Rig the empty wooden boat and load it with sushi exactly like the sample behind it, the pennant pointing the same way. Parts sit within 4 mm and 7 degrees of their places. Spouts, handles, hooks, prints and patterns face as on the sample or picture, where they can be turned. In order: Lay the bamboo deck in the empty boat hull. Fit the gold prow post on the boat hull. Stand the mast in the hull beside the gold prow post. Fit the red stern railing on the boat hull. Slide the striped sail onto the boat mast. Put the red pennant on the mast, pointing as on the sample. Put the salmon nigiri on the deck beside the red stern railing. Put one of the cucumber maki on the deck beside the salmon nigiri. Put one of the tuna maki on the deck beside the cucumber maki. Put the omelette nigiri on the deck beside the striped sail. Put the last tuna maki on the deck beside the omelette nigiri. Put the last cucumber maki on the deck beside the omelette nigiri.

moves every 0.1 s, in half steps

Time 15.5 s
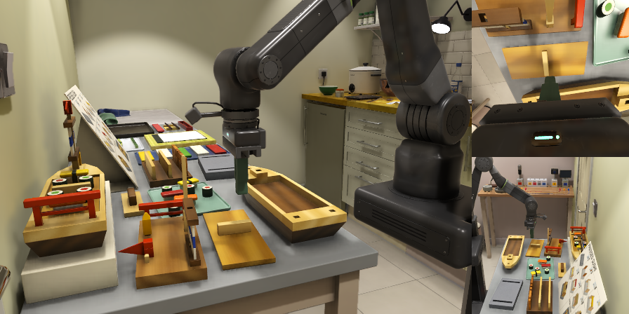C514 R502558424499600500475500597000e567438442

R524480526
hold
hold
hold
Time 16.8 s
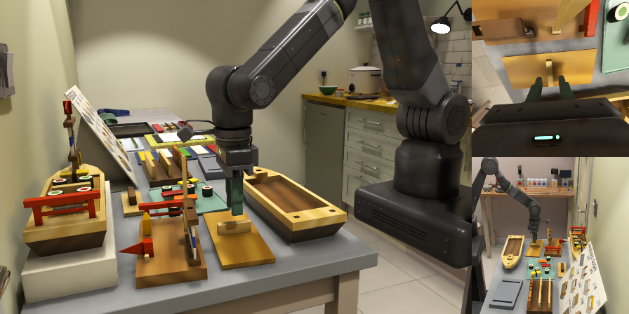C514 R498568419500600500476499597033e561443437

hold
R499498502
R499502502
R499520502
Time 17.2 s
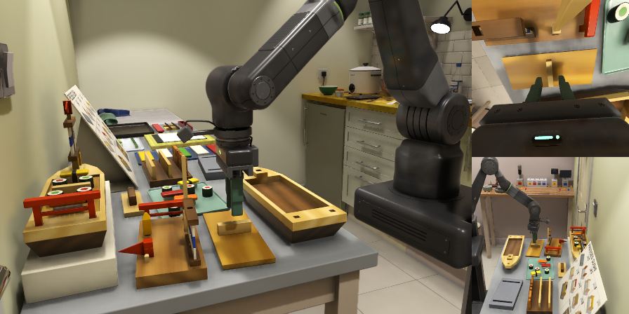C514 R498568419499600500476500597033e560443437

R499540502
R499544502
R501538503
R503520502
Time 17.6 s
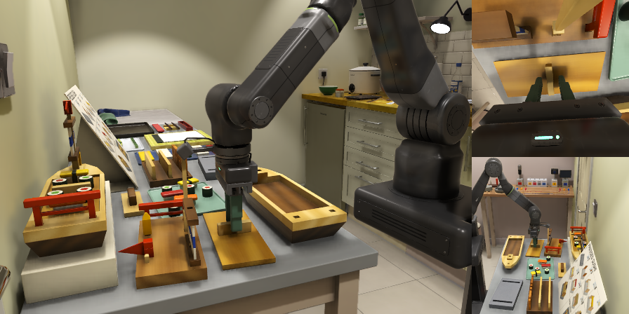C514 R497577419500600500476500597033e556447435

R502506501
hold
R501498503500500500467
hold
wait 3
